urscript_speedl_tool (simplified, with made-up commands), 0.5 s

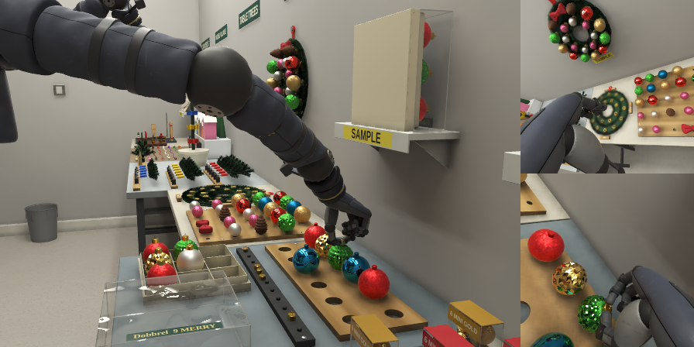R 178 327 930, 0 100 0, 79 0 61, 2, tips 17 34 106, 18 58 108, 7 44 68, -10 41 61, -22 40 55. L -292 -51 1285, 0 100 0, -73 0 -69, 96, tips 15 12 123, 21 -106 124, 4 -106 125, -13 -107 122, -28 -104 102. Base. Camera 377, 0 18 98, 100 0 0

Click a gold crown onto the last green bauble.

right: speedl(in_tool([0.000, 0.000, 0.000, 0.00, 0.00, 0.00]), a=5)
right: rq_move(233)
right: set_thumb([0.000, -0.011, 0.003])
right: set_index([-0.001, 0.013, 0.003])
right: set_middle([0.000, 0.000, 0.000])
right: set_ring([0.000, 0.000, 0.000])
right: set_little([0.000, 0.000, 0.000])
left: speedl(in_tool([0.000, 0.000, 0.000, 0.00, 0.00, 0.00]), a=5)
left: rq_move(0)
left: set_thumb([0.000, 0.000, 0.000])
left: set_index([0.000, 0.000, 0.000])
left: set_middle([0.000, 0.000, 0.000])
left: set_ring([0.000, 0.000, 0.000])
left: set_little([0.000, 0.000, 0.000])
set_base([0.000, 0.000, 0.000])
